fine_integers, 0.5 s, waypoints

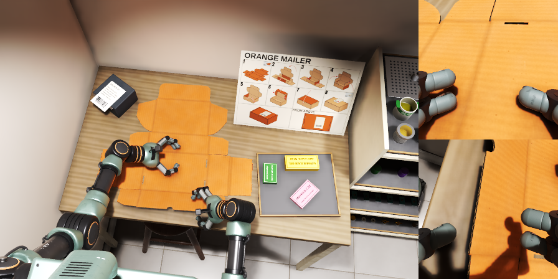R 410 -101 37, 19 60 -77, 90 21 39, 56, tips 0 -37 136, 12 36 136, -12 36 136. L 598 -5 14, 27 -79 -55, -96 -21 -17, 53, tips 0 35 131, 12 -36 136, -12 -36 136. Base. Camera 41 -193 1398, 42 5 -91, 12 -99 0
40959,-10121,3684,-15918,-22867,-9492,5615,0,-3715,13583,1151,3611,13649,-1152,3610,13649,59846,-513,1355,18120,-16027,11258,5339,0,3464,13121,1152,-3584,13589,-1151,-3586,13601,0,0,0

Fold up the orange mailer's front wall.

45591,-9643,4927,-16219,-22398,-9551,5664,0,-3704,13550,1151,3637,13655,-1152,3636,13655,58966,-21,-908,18194,-16072,10829,6985,0,4612,13411,1152,-3599,13643,-1151,-4522,13956,2,2,-1
